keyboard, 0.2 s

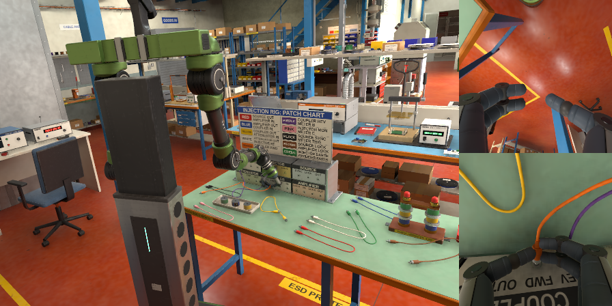R 169 807 1657, 3 97 24, -85 -10 52, 4, tips 0 -8 126, 12 13 130, -12 13 131. L -520 727 1712, -4 96 27, -99 -1 -11, 26, tips 0 22 129, 12 -21 131, -12 -21 131. Base. Camera 838, -3 33 94, 100 9 0

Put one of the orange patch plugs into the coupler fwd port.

R> d3 w3 x4
